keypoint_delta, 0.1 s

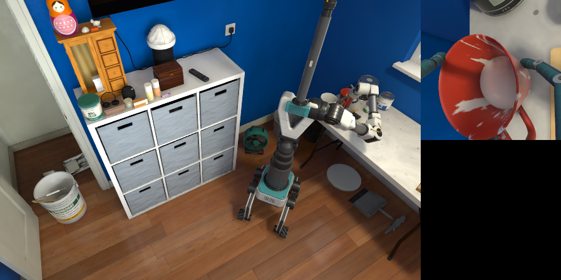R 1085 1479 1814, 8 79 61, -10 61 -78, 125, tips 0 -84 200, 54 30 205, -52 29 205. Base. Camera 2292, 0 74 68, 100 0 0

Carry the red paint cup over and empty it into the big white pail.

R499480500499508490502491513t500505501i487494501m513494501 B500500500
